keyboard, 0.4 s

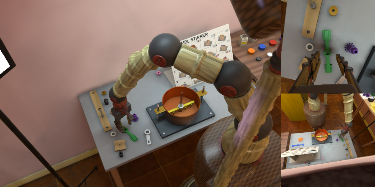R -168 1209 716, 0 100 -1, 74 0 67, 50. Camera 2067, -5 79 61, 100 7 0

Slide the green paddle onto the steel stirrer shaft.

> a3 f20 x10
